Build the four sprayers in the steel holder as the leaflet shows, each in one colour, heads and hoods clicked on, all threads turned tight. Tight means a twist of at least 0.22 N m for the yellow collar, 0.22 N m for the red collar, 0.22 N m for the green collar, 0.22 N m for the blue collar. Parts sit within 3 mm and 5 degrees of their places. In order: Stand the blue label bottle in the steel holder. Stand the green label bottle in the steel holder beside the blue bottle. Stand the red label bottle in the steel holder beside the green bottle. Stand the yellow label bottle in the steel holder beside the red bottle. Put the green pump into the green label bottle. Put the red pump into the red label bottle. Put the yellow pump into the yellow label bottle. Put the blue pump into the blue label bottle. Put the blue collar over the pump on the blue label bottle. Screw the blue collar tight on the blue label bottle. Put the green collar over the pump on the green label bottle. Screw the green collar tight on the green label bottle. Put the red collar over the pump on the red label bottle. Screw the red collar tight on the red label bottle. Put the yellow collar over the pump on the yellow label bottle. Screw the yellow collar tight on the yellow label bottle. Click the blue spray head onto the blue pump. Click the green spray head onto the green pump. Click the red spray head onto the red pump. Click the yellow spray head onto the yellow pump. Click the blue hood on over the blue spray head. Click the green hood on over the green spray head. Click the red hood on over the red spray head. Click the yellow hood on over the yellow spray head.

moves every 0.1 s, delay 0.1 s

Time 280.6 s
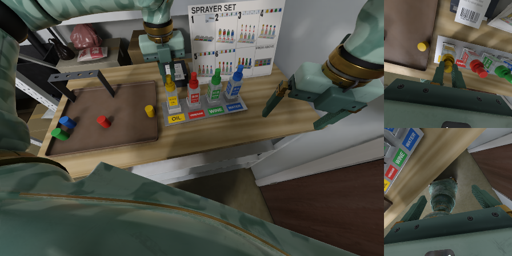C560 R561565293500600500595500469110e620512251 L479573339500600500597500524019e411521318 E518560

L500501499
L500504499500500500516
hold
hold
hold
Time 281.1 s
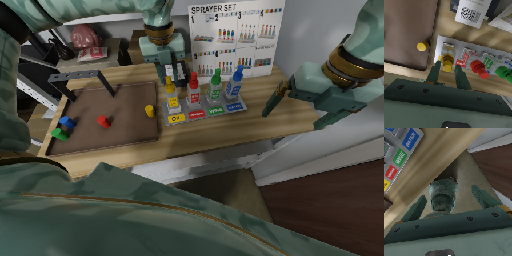C560 R561565293500600500595500469110e620512251 L480574339500600500597500524035e411522318 E518560

L499498500
L499492500
L498486499
L488484496
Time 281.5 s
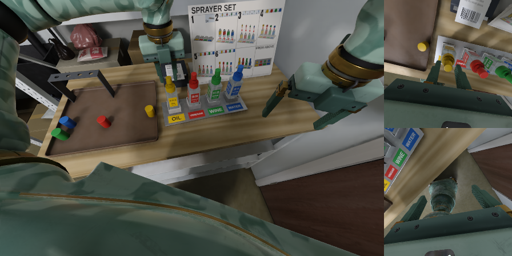C560 R561565293500600500595500469110e620512251 L479572339500600500597500524035e410521318 E518560

L473487494500500500512
L457495491500500500500
L446504489
L440509487
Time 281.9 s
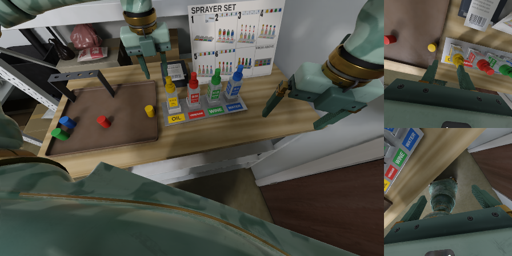C560 R561566293500600500595500469110e620512251 L468568337500600501597499524047e400520312 E518560

L438511486
L438513486
L438514487500500501500
L438515487
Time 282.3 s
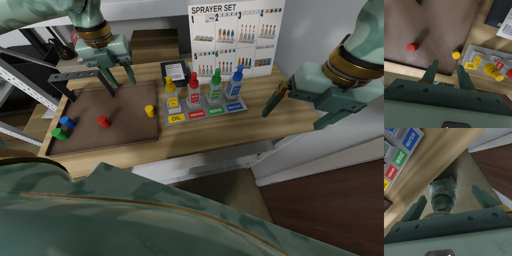C560 R561565293500600500595500469110e621513251 L441572331501600501597499524047e380527294 E518560

L439516487
L439517487
L439518487
L439519487e488513452
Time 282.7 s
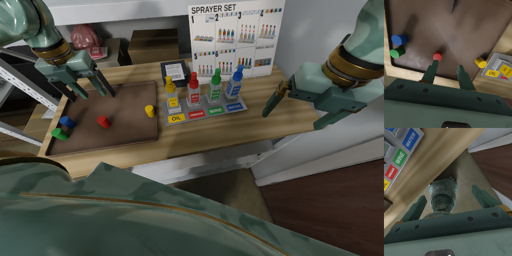C560 R561565293500600500595500469110e621513252 L415580325501600501597499524047e367534270 E518560

L440521488e493515457
Re500501501 L442524488e497515462
L446525489
L458523491501500501500
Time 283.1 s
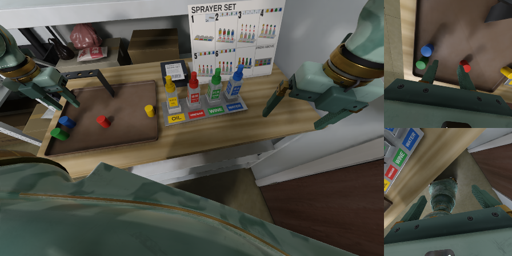C560 R561565292500600500595500469110e621512251 L388588319501600500597499524047e364540251 E518560

Re500500501 L472520493e501511486
L485514496e502510493
L494508499
hold
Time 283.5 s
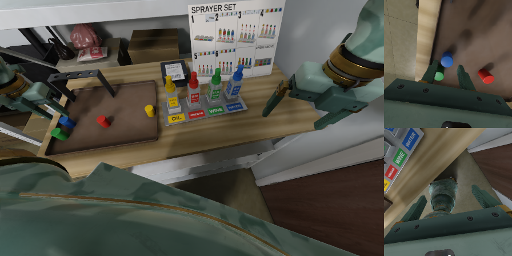C560 R561565293500600500595500469110e621513252 L375598316500600501597499524047e365545244 E518560

L499501500
hold
hold
hold
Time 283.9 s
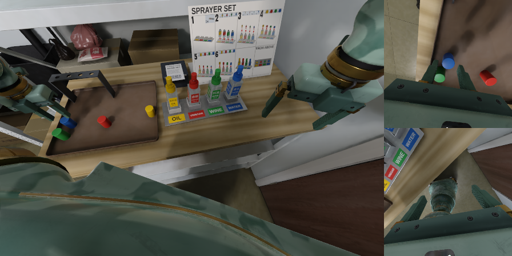C560 R561566293500600500595500469110e621513252 L375599316500600501597500524047e365546244 E518560

L501504500
L501509500499500500500
L500515500
L500519499
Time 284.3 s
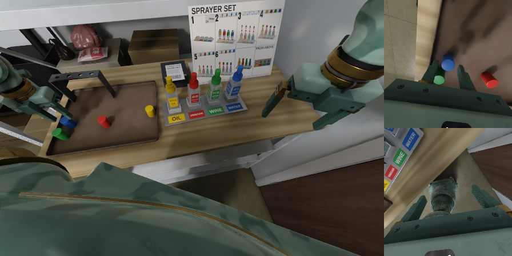C560 R561566293500600500595500469110e621513252 L375602316500600500597500524047e365546245 E518560

L500515499
L500509500e501507499
L500506500e501507499
L500504499e500501498
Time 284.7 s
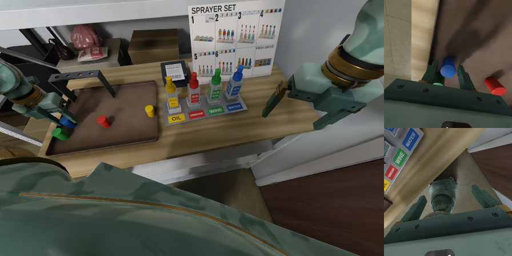C560 R561565293500600500595500469110e621512252 L375608316500600500597500524047e365547245 E518560

L500502499
hold
hold
L500499500500500500460
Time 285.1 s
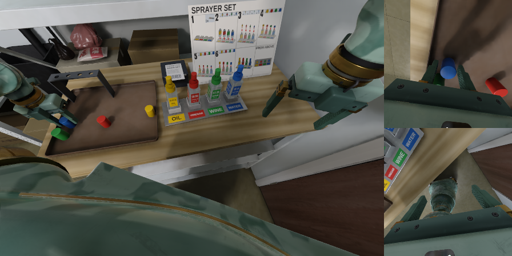C560 R561565293500600500595500469110e621513252 L375609316500600500597500524047e365547245 E518560

L500499500500500500460
L500500500500500500467
hold
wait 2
L500495499
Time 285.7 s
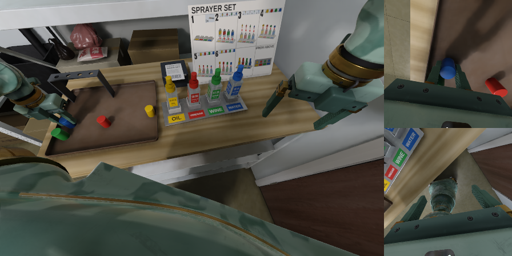C560 R561565293500600500595500469110e621513252 L375609316500600500597500524032e365547245 E518560

L500490499
L502482500
L506474501
L520468504e498491508
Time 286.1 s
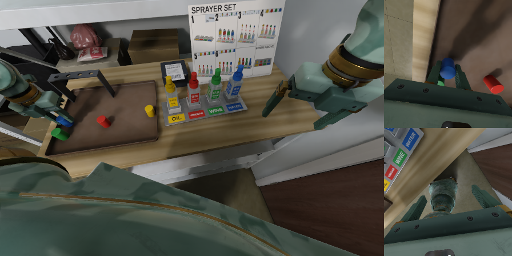C560 R561565293500600500595500469110e621513252 L375604316500600500597500524032e365546245 E518560

L534465507e498489517
L545466510e498486527
L552470511e500486533
L555474511
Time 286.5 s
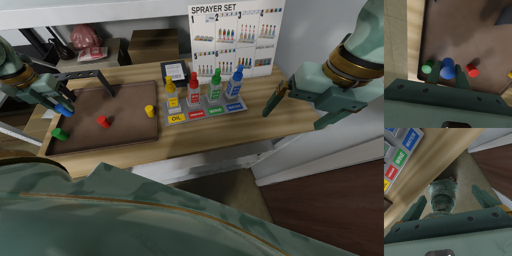C560 R561565293500600500595500469110e621513252 L389589319499600501597501524032e364541252 E518560

L556476512
L556479512
L557480512
L558481512
